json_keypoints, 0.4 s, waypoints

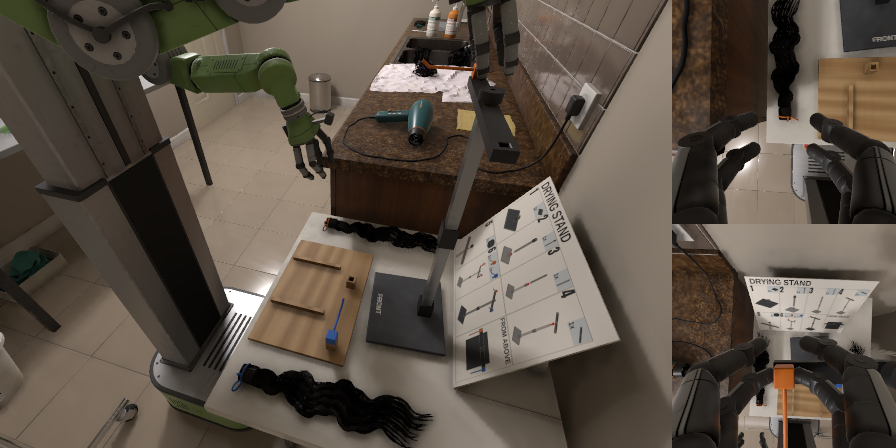R 662 115 516, 35 3 -94, 7 -100 -1, 33, tips 18 -24 146, 18 24 147, -18 16 145, -18 -16 145. L 329 215 219, 35 9 -93, -1 -99 -10, 52, tips 19 34 147, 18 -34 146, -18 -34 146, -18 34 146. Base. Camera 574 -477 650, -21 73 -65, 96 28 0
{"right": {"points": [619.8, 111.5, 628.7, 660.1, 141.3, 516.5, 663.8, 88.9, 516.2], "thumb": [18.2, -24.5, 146.2], "index": [18.4, 24.0, 147.0], "middle": [-18.4, 16.1, 144.7], "ring": [-18.4, -16.3, 145.0]}, "left": {"points": [286.9, 203.8, 331.4, 328.4, 179.5, 215.8, 328.9, 250.7, 223.2], "thumb": [18.7, 33.7, 146.6], "index": [18.4, -33.9, 146.4], "middle": [-18.4, -33.5, 146.5], "ring": [-18.4, 33.6, 146.4]}, "base": [0.0, 0.0, 0.000]}

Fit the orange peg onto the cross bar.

{"right": {"points": [619.8, 111.3, 627.4, 659.4, 147.5, 515.2, 664.1, 82.0, 514.9], "thumb": [18.2, -36.5, 146.2], "index": [18.4, 36.0, 146.0], "middle": [-18.4, 28.0, 144.7], "ring": [-18.4, -28.3, 145.1]}, "left": {"points": [287.1, 203.8, 331.3, 328.6, 179.4, 215.7, 329.1, 250.8, 223.1], "thumb": [18.7, 33.9, 146.6], "index": [18.4, -34.2, 146.4], "middle": [-18.4, -33.8, 146.5], "ring": [-18.4, 33.8, 146.4]}}
